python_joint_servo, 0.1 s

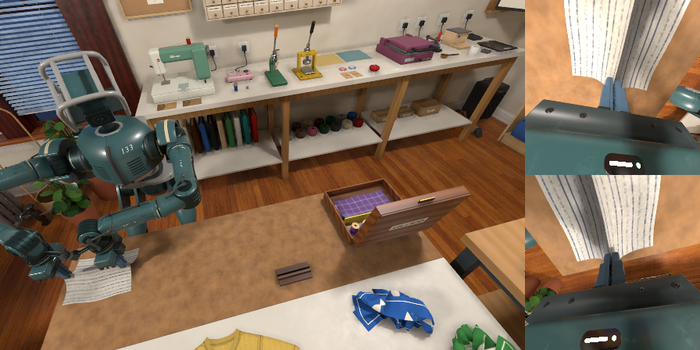R joints 112 48 -119 112 -81 73 -29, 426 -214 52, 1 0 -100, 100 -5 1, 2. L joints 86 10 -87 89 86 -93 -15, 438 -23 51, 0 1 -100, -100 5 0, 2. Torso joints 245. Base. Camera 976 416 864, -71 13 -69, 24 97 -6
right.servo_j([1.951, 0.846, -2.078, 1.952, -1.419, 1.279, -0.498])
right.gripper.move(0.002)
left.servo_j([1.501, 0.177, -1.519, 1.549, 1.498, -1.623, -0.256])
left.gripper.move(0.002)
torso.move(0.245)
base.move(0.000, 0.000, 0.000)

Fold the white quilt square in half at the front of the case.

right.servo_j([2.004, 0.851, -2.049, 1.949, -1.363, 1.338, -0.514])
right.gripper.move(0.001)
left.servo_j([1.557, 0.174, -1.499, 1.545, 1.553, -1.657, -0.255])
left.gripper.move(0.000)
torso.move(0.242)
